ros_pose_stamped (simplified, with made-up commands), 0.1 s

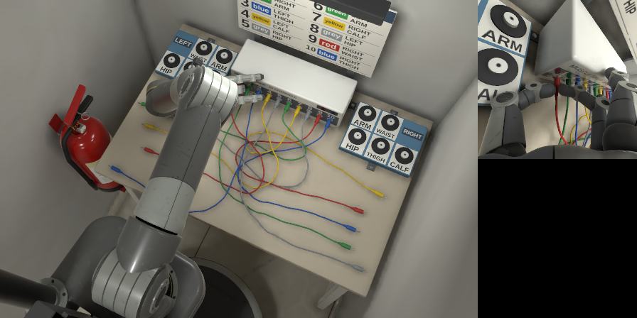R 701 179 49, 72 -38 -58, 10 -77 63, 4, tips 0 -15 158, 30 95 176, 0 12 161, -30 95 176. Base. Camera 61 -271 1470, 29 21 -93, 52 -85 -3
pose: {position: {x: 0.7010, y: 0.1793, z: 0.0494}, orientation: {x: 0.872, y: 0.174, z: 0.356, w: 0.289}}
gripper: {position: 0.0039}
thumb: {thumb_x: 0.0000, thumb_y: -0.0153, thumb_z: 0.1582}
index: {index_x: 0.0303, index_y: 0.0950, index_z: 0.1758}
middle: {middle_x: 0.0000, middle_y: 0.0119, middle_z: 0.1607}
ring: {ring_x: -0.0303, ring_y: 0.0947, ring_z: 0.1765}
base: {forward: 0.0000, left: 0.0000, turn_left: 0.000}

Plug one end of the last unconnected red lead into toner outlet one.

pose: {position: {x: 0.7021, y: 0.1791, z: 0.0493}, orientation: {x: 0.871, y: 0.174, z: 0.357, w: 0.290}}
gripper: {position: 0.0005}
thumb: {thumb_x: 0.0000, thumb_y: -0.0114, thumb_z: 0.1552}
index: {index_x: 0.0303, index_y: 0.0949, index_z: 0.1764}
middle: {middle_x: 0.0000, middle_y: 0.0049, middle_z: 0.1567}
ring: {ring_x: -0.0303, ring_y: 0.0946, ring_z: 0.1766}
base: {forward: 0.0001, left: 0.0000, turn_left: 0.000}
